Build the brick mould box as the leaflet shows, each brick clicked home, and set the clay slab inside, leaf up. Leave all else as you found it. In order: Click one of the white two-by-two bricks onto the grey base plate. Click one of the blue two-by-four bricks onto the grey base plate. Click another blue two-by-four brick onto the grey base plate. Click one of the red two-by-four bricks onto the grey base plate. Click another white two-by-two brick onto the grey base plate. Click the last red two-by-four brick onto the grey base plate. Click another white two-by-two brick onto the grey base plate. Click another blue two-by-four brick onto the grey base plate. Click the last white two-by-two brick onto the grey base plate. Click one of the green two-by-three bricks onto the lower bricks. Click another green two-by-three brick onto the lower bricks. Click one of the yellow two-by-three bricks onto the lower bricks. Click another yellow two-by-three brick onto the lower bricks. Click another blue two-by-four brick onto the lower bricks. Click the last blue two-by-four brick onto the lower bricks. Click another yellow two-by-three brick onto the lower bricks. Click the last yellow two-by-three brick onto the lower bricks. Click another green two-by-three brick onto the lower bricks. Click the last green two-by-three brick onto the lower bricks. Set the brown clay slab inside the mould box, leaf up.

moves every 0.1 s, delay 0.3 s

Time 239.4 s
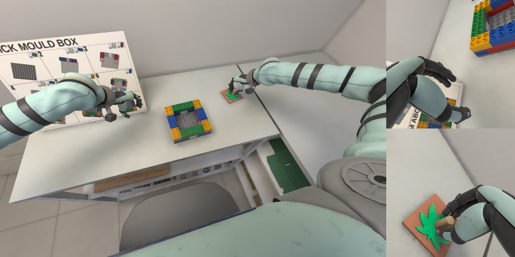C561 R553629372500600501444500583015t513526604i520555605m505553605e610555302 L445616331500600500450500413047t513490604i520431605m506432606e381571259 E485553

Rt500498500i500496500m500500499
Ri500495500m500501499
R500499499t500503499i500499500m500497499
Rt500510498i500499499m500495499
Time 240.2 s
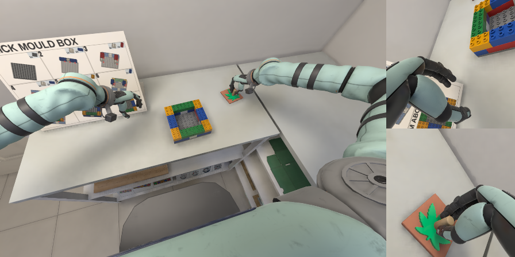C561 R553629372500600501444500583008t513527604i520549605m506547605e610555302 L445616331500600500450500413047t513490604i520431605m506432606e381571259 E485553

R499497499i499496499
R499495499
R500491499
R500484498t500507498
R499476497
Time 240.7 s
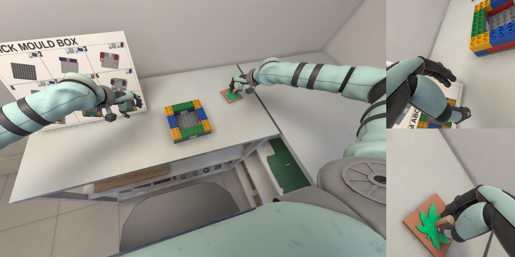C561 R553629372500600501444500583007t513529604i520550605m505547605e610555302 L445616331500600500450500413047t513490604i520431605m506432606e381571259 E485553

R495467494500501501500
R490465491499502501500t500509497i499495498m500495497
R493477494t500511496i499494498m500494497
R497491497500501500500
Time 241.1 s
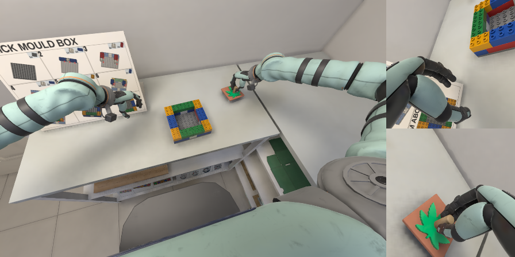C561 R553623372500600501444500583006t514529604i520550605m505546605e611551301 L445616331500600500450500413047t513490604i520431605m506432606e380571259 E485553

hold
hold
R500498499
hold
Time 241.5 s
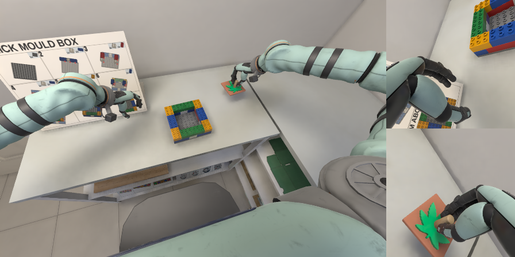C561 R550613370500600500446499584006t514529604i520549605m505546605e612547300 L445616331500600500450500413047t513490604i520431605m506432606e381571259 E485553

R491492492
R475482480500502500500
R463479471500503500500e494492506
R457485466500504500500
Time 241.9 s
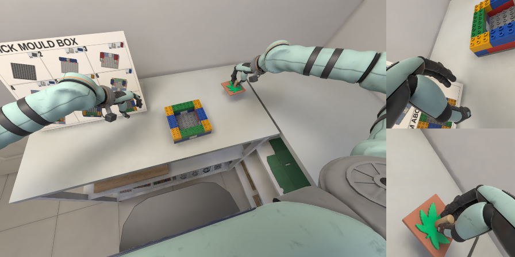C561 R550613370499600500446500584006t514529604i520550605m505546605e612547299 L445616331500600500450500413047t513490604i520431605m506432606e380571259 E485553

R455492465500504500500
R455497465500503500500
R456498465500503500500
R456498465499504500500
